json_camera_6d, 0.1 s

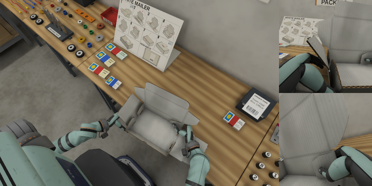R 173 151 811, -71 -31 63, 53 -83 19, 2, tips 15 37 101, 15 52 105, 4 50 104. L -49 146 828, 83 37 41, -27 92 -30, 76, tips 12 6 104, 18 -82 106, 4 -83 106. Base. Camera 1678, -8 -47 -88
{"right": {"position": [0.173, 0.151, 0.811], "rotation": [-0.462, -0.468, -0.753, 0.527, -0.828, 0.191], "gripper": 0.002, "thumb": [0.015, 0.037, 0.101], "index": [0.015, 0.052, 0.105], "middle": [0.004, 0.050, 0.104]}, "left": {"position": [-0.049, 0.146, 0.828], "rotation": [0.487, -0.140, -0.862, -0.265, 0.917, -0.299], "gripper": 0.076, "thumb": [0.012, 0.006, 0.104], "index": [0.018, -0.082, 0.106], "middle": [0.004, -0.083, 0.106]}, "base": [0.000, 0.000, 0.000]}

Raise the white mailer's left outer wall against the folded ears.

{"right": {"position": [0.172, 0.153, 0.813], "rotation": [-0.460, -0.472, -0.752, 0.526, -0.827, 0.198], "gripper": 0.000, "thumb": [0.015, 0.052, 0.094], "index": [0.016, 0.035, 0.098], "middle": [0.004, 0.042, 0.101]}, "left": {"position": [-0.047, 0.134, 0.835], "rotation": [0.479, -0.118, -0.870, -0.321, 0.899, -0.299], "gripper": 0.057, "thumb": [0.013, -0.009, 0.107], "index": [0.018, -0.075, 0.107], "middle": [0.004, -0.079, 0.106]}, "base": [0.000, 0.000, 0.000]}
